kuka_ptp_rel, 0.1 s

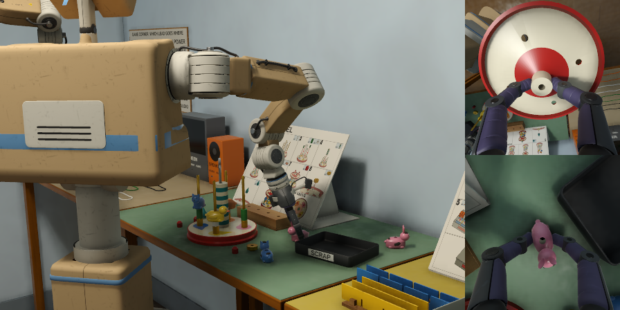R joints 84 37 -125 91 -63 -23 -54, 385 -404 799, 12 -32 -94, -94 -35 0, 21, tips 0 -19 146, 0 19 146. L joints 141 35 -129 103 -75 36 10, 383 317 1126, 0 0 -100, 76 66 0, 22, tips 0 18 146, 0 -20 146. Torso joints 550. Base. Camera -1337 -720 1356, 94 27 -18, 27 -96 -3

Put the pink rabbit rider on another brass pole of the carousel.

R: PTP_REL {A1 1.30, A2 0.61, A3 0.38, A4 1.57, A5 -1.44, A6 0.29, A7 0.75}
R: GRIP(6.5)
L: GRIP(6.8)
